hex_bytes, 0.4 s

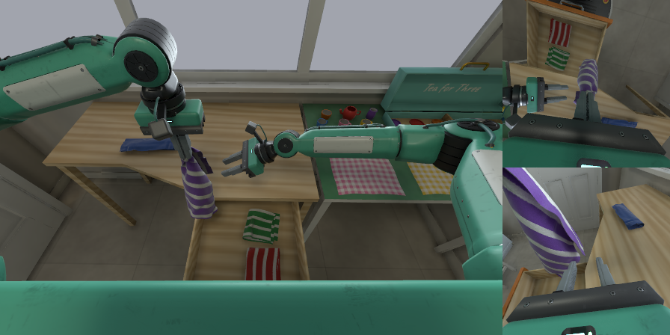R -78 502 392, -86 51 0, 0 0 100, 38. L -148 335 304, 0 100 -1, -100 0 -4, 2. Base. Head 0 52. Camera 1395, 0 79 61, 100 0 0

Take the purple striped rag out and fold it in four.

88A8069767E57FE801B057FF806801800800800FB4800800800800800
